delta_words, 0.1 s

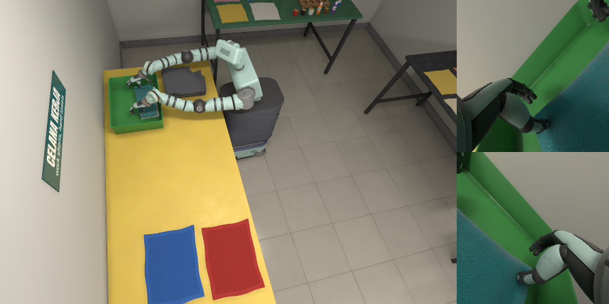R -529 1472 1324, -20 98 -5, -96 -20 -22, 45, tips 13 11 105, 18 68 105, 3 68 105. L -473 1478 1117, -19 98 -4, 96 19 21, 44, tips 13 -11 105, 18 -68 106, 4 -68 105. Base. Camera 1532, 8 87 49, 100 -9 0

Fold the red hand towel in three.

R right 1 up 6 open 1t500500500i500500500m500500500 L up 6 close 1t500501500i500500500m500499500 B500500500
